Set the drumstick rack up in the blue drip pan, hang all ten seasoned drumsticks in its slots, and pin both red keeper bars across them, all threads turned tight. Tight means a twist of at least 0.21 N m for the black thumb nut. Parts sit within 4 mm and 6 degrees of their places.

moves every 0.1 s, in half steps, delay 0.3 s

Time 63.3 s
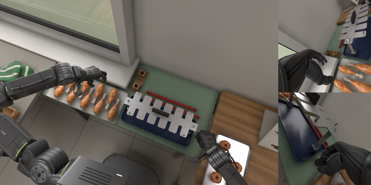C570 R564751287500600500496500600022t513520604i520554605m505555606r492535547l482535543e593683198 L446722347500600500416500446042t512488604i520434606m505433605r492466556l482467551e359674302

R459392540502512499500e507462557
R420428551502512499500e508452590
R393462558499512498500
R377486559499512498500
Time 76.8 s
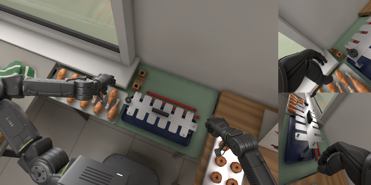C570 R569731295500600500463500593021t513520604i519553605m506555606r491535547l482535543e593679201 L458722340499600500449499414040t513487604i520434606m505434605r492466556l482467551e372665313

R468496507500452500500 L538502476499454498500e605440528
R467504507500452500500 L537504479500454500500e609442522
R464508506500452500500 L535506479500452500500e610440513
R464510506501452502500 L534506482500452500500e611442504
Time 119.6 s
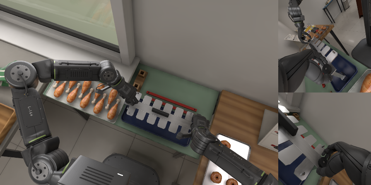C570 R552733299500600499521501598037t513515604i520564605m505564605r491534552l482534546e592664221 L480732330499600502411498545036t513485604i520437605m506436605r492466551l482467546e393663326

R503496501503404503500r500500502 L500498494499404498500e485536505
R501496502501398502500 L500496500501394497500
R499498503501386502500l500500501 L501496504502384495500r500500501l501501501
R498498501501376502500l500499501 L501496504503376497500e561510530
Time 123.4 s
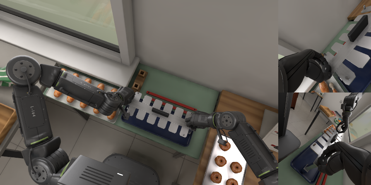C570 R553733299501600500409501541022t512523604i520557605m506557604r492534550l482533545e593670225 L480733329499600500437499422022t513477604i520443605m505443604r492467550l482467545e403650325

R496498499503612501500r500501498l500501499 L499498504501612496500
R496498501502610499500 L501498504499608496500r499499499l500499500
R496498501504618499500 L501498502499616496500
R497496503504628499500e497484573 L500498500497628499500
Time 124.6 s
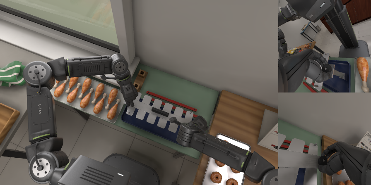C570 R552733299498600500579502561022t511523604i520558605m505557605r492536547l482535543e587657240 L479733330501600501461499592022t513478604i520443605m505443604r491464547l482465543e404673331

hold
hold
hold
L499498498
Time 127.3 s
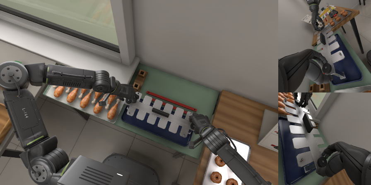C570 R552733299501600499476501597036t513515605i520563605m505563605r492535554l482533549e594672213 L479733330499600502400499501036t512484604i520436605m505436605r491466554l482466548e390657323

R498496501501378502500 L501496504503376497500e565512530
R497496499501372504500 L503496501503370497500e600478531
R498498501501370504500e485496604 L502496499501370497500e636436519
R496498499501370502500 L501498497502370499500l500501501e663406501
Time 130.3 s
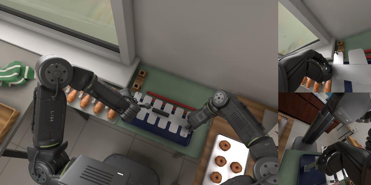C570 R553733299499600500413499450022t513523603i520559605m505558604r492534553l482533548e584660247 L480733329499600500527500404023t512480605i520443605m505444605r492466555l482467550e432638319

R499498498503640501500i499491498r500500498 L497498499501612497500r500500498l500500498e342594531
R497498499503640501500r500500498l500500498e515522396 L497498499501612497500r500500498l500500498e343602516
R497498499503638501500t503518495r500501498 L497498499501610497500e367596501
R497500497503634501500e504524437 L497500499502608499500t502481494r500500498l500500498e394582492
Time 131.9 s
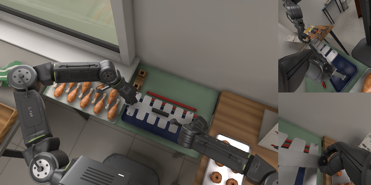C570 R552733299498600500582502558021t507523604i520556605m506557605r491535547l482534543e588659238 L480733330500600502421499561021t513478604i521444606m505445605r492465548l482466543e391672327

Lt501483495i498514496r500499499l500499499
R497498499500498500500 L499498498500500500500
Rt510519494m500494498
hold
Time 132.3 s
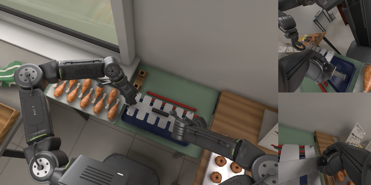C570 R552733299500600501592499539021t510522604i520556605m505556604r491536547l481535543e579648248 L480733330502600501432501573021t513478604i521443606m505445605r492465548l482466543e396674329

hold
R500498500
Rt506509498i499495499m500497499 L497498497t500490498i499506499m500504499
Rt499500500i500499500m500499500e495492504 L495498498500498500500t500499500i500500501m500500501
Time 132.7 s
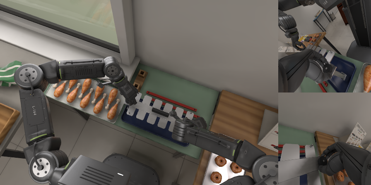C570 R552733299500600501592500540021t510523604i520556605m504556605r491536547l481535543e579648248 L480733330502600501432501573021t514479604i520444606m505446605r492464547l482465542e396674329

R503498501499496498500t500499500i500501500m500501500 L494498496500494500500t500501500i500499500m500499500
R503498501499492498500t501499500i500502500m500502500 L494498496500490500500t500501499i500499499m500499499
R503498501499470498500t502499500i500503500m500503500e509496478 L494500496500466500500t500502500i500498499m500498499
R502498499499438498500t502499500i500503500m500503500 L495500498500428500500t500503500i500498500m500498500
R501498497500414500500t503495500i500504500m500504500r500499503l501498502e551534415 L497500497498396501500t500506501i500494500m500493500r500500502l501502502e446466472
R499498496500404500500t504496500i500504500m500504500l500499502e567566393 L499498496499384498500t500504500i500495500m500493500r500501503l500502504
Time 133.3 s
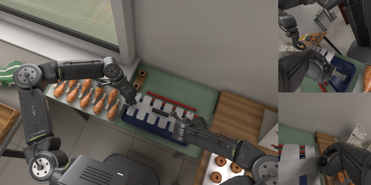C570 R552733299500600501591499542025t508520604i520557605m504557605r491536547l481535543e579647248 L480733330502600501430501571025t513480604i520442606m505444606r492464547l482465542e395674328

R501500496502404499500m501503500r500498506l500498505e566590384 L501496496497384497500i500497499m500494499r500502506l500501503
R503500497501404497500t501500500r500500503l500500503e554596386 L502496493497388497500t499500500m500499500r500501505l500500505e478478484
R504500499502406499500r500500503e540592395 L500496494497388497500r500500503e487514494
R502498499502402499500r500500502l501500501e527586406 L501498496499382496500r500500502
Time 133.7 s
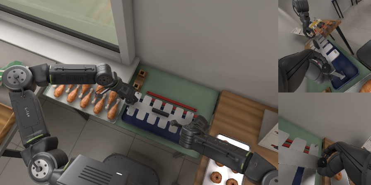C570 R552733300500600501572500570033t511516604i520561605m504561605r491535548l482534544e585651236 L479733330500600501408500538034t513484605i520437606m505438606r492465548l482466543e388669325

R502498499502396499500l500500501e516572423 L501496502501374496500m500501500r500500502
R501500497502390499500r500500502l500500501e509556446 L503496501501368496500l500500501e561508530
R503500497502388499500l500500501 L504496501501364497500e600480538
R502498499504388501500r500500501 L504496499499364498500e634440532
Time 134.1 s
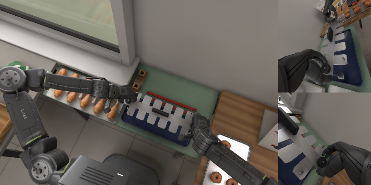C570 R553733300500600500518500598036t513515604i520563605m505563605r491535553l482534548e593666219 L479733329499600499406499466037t512485605i520436605m505436605r492466553l482467549e385668323

R501496502504388501500r500499501 L502498499500364500500e663394514
R499496503503388503500l501500501 L498498501501364502500e680370487
R498496501501388502500 L496496501501366504500e678372464
R496496499501412504500 L496494499501394504500e635410462
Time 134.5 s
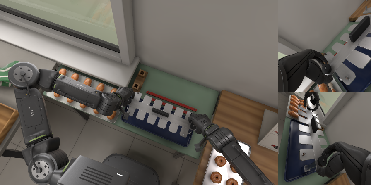C570 R553733299501600500456501590036t513515604i520563605m505564605r491535555l482533549e594673213 L480733329502600498455499411036t512485605i520436605m505436605r492466555l482467550e398666328

L496494499503436503500
Rl500499500
R494496500500494500500 L493498498501492502500
hold
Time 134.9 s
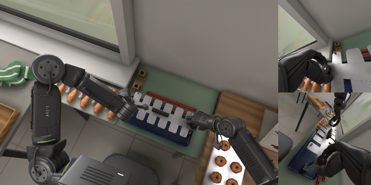C570 R553733299501600501415500553036t513515604i520563605m505564605r492534556l482533550e594673221 L480733329503600499520498402037t512485605i520436605m505436605r492466555l482467550e425647325

R499498498
R499500498
hold
hold
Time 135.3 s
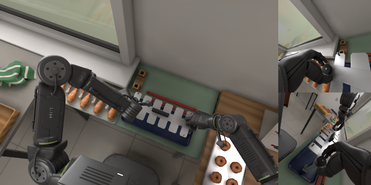C570 R553733300499600502408498539036t513515604i520563605m505564605r492534556l482532550e594673222 L479733329502600501538500408036t512485605i520436605m505436605r492466555l482467550e429645324

L497500499500502500500t500498500m500501500e505494496
L499500498500504500500t500494500i499506501m500507500e508490493
L499500498500508500500i499511501m500508500e509482489
L499500498500510500500t500495500i500508500m500505500e508480487
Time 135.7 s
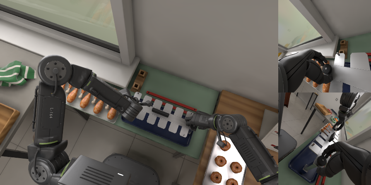C570 R553733300499600502408498539036t513515604i520563605m505564605r492534556l482532550e594673222 L480733329502600500538500408036t512485605i520436605m505436605r492466555l482467550e429645324

L497500499500516500500t500495500i500506500m500505500e506478485
L497500499500524500500t501493499i500504499m500503499
L497500499500534500500t501484495i499509497m500507497r500500498l501500498e483484493
L497500499500544500500t502476491i498513495m500511495
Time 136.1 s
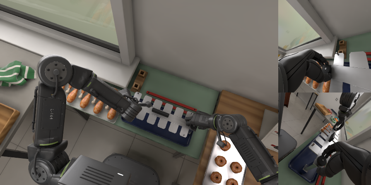C570 R553733300499600502408499539036t513515604i520563605m505564605r492534556l482532550e594673222 L480733329502600500534500406025t513480605i520443606m505443606r492466555l482467550e430642322

L497500499499548498500t500482495i498511497m500508497r500500498
L498498501499550498500t500484495r500500498l500500498
L499498498500552500500t498481494i499513496m500508497r500500498
L499498498500552500500t498479493i499514496m500509497r500500498l500500498e441522514
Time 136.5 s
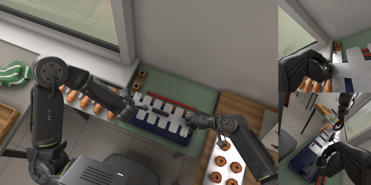C570 R553733300499600502408499539036t513515604i520563605m505564605r492534556l482532550e594673222 L480733329501600500515500401021t514478604i520443606m505444605r492466553l482467548e428640320

L501498497500552500500t497476491i499515495m500509496r500500498l500500498e427540523
L501498497499550498500r500500498e420554525
L501498497499540498500t496476491r500500498l500499498e432548519
L501498497500530500500r500500498
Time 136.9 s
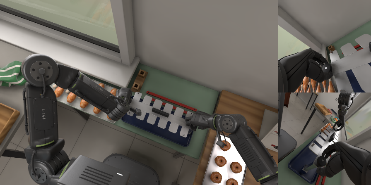C570 R553733300499600502408499539036t513515604i520563605m505564605r492534556l482532550e594673222 L479733329501600499486499401021t516478604i520443606m505446605r492466551l482467546e420640321

L501498497500522500500e465530508
L501498497500520500500t494477491m500508497r499499499l500499499
L501498497499520498500e466528505
L499500498500496500500e508494499
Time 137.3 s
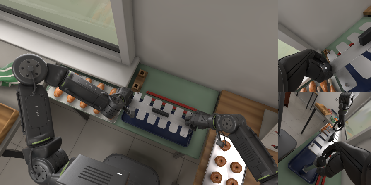C570 R553733300499600502408499539036t513515604i520563605m505564605r492534556l482532550e594673222 L479733330501600499466499406020t517478604i520443606m505446604r492466549l482466544e409647324

Lt492477491r500499499e518488498
L501498497
hold
hold
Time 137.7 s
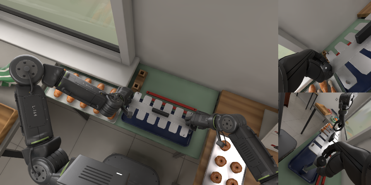C570 R553733300499600502408499539036t513515604i520563605m505564605r492534556l482532550e594673222 L479733330501600498460499408020t517478604i520443606m504446604r491465548l482465543e405650325

L497500499
Lt492477491r500499500
hold
hold
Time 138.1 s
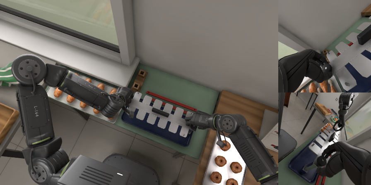C570 R553733300499600502408499539036t513515604i520563605m505564605r492534556l482532550e594673222 L479733330501600499463499407020t516478604i520443606m504446605r492465547l482465543e408648325

R497498497500502500500t500503500i500497500m500497500 Lt495484495i499510497m501505498
R497500497500504500500t500509500i500491500m500492500 Lt499495499i500503499m500502499
R498500494500508500500t500502500i500499500m500499500 Lt501501500i500499500m500499500
R498500494500510500500t501510498i499496499m500496499r500500498l500501499 Lt500501500i500499500m500499500
R498498494500516500500t502518495i499492498m500493498l501500498 Lt499501500i500498500m500498500
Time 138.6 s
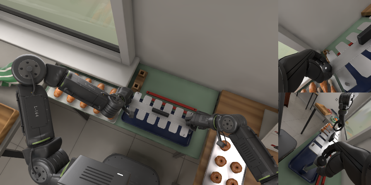C570 R553733300499600502408499539036t513515604i520563605m505563605r492534556l482532550e594673222 L479733330501600499464499407020t514478604i520443606m504446605r492464547l482465543e408648325

R497498497500524500500t502524492i499487497m499488496r500500497l501500498 Lt499502500i500498500m500497500
R497498499500534500500m499490497l501500498 Lt499506500i500494500m500493500r500501501l500500501
R497498499500542500500t504522492i498487496m499489496r500500498l500500498 Lt498508500i500493500m500490501r500501504l500502502
R497498499500548500500t506523492r500500498l500500498 L497498499t498505500m501493501l501503503
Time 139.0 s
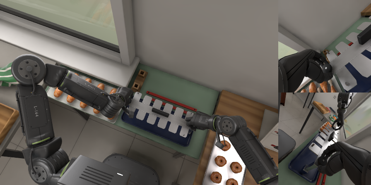C570 R553733299499600502410499543025t512521604i520559605m505558604r492534555l482533549e594673221 L479733330501600499463499407024t516480604i520442606m504445605r492464547l482465543e408648325

R497498499502550499500t507523492r500500498l500500498 Li500498500l501501504
R496498499502550499500t508523492i498488497r500500498 Lr500502503l500500503
R497498499502550499500 Lr500502503l500500502
R496498499500552500500r500501498l500501498 Lr500501503
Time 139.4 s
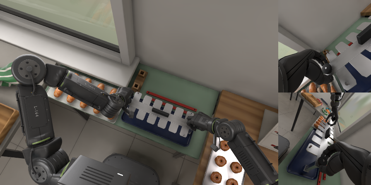C570 R553733299500600502420499560021t509523603i520557605m505557604r492533552l482533547e594673217 L479733330501600499463499407038t514486605i520435606m505436605r492465550l482466545e408649325

R497498499500552500500 Ll500500501
R498498501500552500500 Ll500500502
R498498501500550500500t510524492r500501499l500501499 Lr500500501
R498498501500552500500
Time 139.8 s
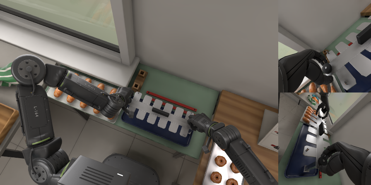C570 R553733299501600502443499582021t509523604i520556605m505558605r492533550l482533545e594673213 L479733330501600499463499407040t513487604i520434606m505435606r492467554l482467548e408648325

R500498500500550500500
R500498500502542499500
R500498500502530499500t512524491m499488495r500501499
R500498500502522499500
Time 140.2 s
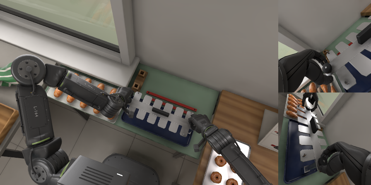C570 R552733299501600501469499595021t509523604i520556605m505558605r492535548l482535543e594673212 L479733330501600499463499407040t513487604i520434606m505435606r492467555l482467550e408648325

R502498499500520500500
R502498499500520500500
R499500498500498500500t513524491
hold
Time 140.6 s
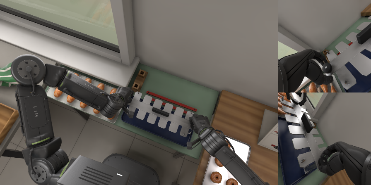C570 R552733299502600502488498599021t509523604i520555605m505558605r492535547l482535543e594674213 L479733330501600499463499407040t513487604i520434606m505435606r492467555l482467550e408648325

R499498498500490500500
hold
Rt513524490
Rt510517494i498492497m500491497
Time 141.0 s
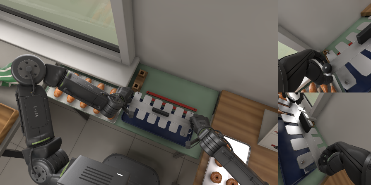C570 R552733299502600502490498600021t509523604i521555605m504558605r492536547l482535543e594674213 L479733330501600499463499407040t513487605i520434606m505435606r492467555l482467550e408648325

Rt503505499i499498499m500497499
Rt499499500i500501500m500501500
Rt500499500i500501500m500501500
Rt500499500i500502500m500502500
Rt501498500i500503500m500502500
Rt501493500i500507500m500506500r500500501l500500501
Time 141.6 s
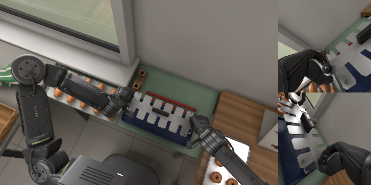C570 R552733299501600502489498599023t510522604i521556605m504559605r492536547l482535543e594674213 L479733330501600499463499407040t513487605i520434606m505435606r492467555l482467550e408648325

R497500499t502492500i499509500m501506500r500500503l500499503
Ri499506500m501504500r500499503
Rt502497500i499502500m501501500r500498505l501499504
Rr500499504l500500503
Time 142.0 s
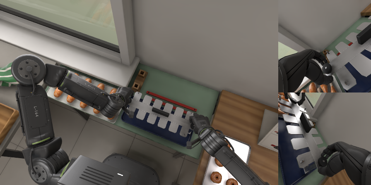C570 R552733299502600502489498599030t510519604i521560605m504562605r492536547l482535543e594674213 L479733330501600499463499407040t513487605i520434606m505435606r492467555l482467550e408648325

hold
Rr500500502l500500501
Rr500500502l501499502
hold
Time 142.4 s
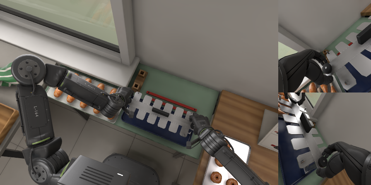C570 R552733299501600502489498599041t512513604i520566605m505566605r492534553l482534548e594674213 L479733330501600499463499407040t513487604i520434606m505435606r492467555l482467550e408648325

Rl500500501
hold
R499494498 L497494499
R499484498e501484502 L497484499e500486500
R497468499e501468502 L497470499e501470502
R497452499e499450504 L499452498e503454501
R497438499e501444502 L499438498e499444498
R497432499e500442500 L499432498e497440497
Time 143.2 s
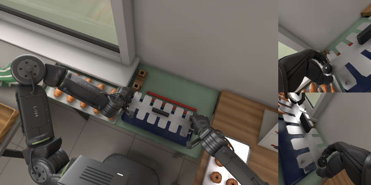C570 R552732299502600502489498599041t512512604i520566605m505566605r492534555l482533550e594674213 L479732330501600499463499407040t513487605i520434606m505435606r492467555l482467550e407648325

R497436499e500442500 L497436499e497442497
R497442499e501444502 L497444499e500446500
R497444499e501444502 L497444499e500446500
R499444498e501446502 L497446499e501446502
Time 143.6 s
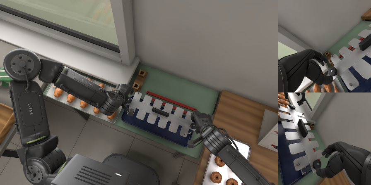C570 R552723299501600502489498599041t512512604i520566605m505566605r492534555l482533550e594665213 L479723330501600499463499407040t513487605i520434606m505435606r492467555l482467550e407639324

R499444498e501444502 L497444499e503444501
R499440498e501442502 L497442499e503444501
R497440499e499440503 L499442498e503442501
R497444499e499442504 L499446498e503446501
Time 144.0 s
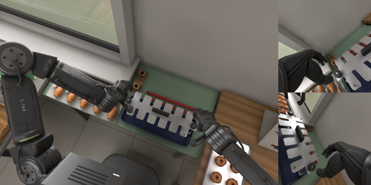C570 R552714299502600502489498599041t512512604i520566605m505566605r492534555l482533550e594656213 L479714330501600499463499407040t513487605i520434606m505435606r492467555l482467550e407630324

R497456499e500448506 L497456499e506454504
R497472499e499462504 L497472499e504468505
hold
hold
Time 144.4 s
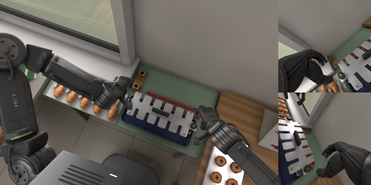C570 R552704299501600502489498599041t512512604i520566605m505566605r492534555l482533550e594646213 L479704330501600499463499407040t513487605i520434606m505435606r492467555l482467550e407620324

hold
hold
B501505500
B504518501
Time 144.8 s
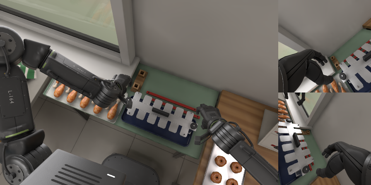C570 R552701299501600502489498599041t512512604i520566605m505566605r492534555l482533550e594641213 L479701330501600499463499407040t513487605i520434606m505435606r492467555l482467550e408616325

B507531503
B508535503
B506528502
B503514501
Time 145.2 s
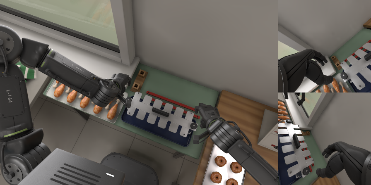C570 R550701301501600502489498599041t512512604i520566605m505566605r492534555l482533550e592641215 L477701331500600499463499407040t513487605i520434606m505435606r492467555l482467550e405616326

hold
hold
hold
hold
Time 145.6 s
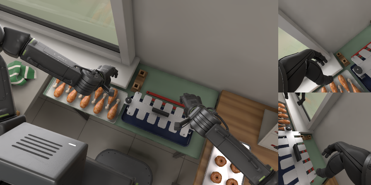C570 R537700310502600501488499599041t512512604i520566605m505566605r492534555l482533550e582641222 L464701340502600498464499407040t513487605i520434606m505435606r492467555l482467550e395616333

hold
hold
hold
hold
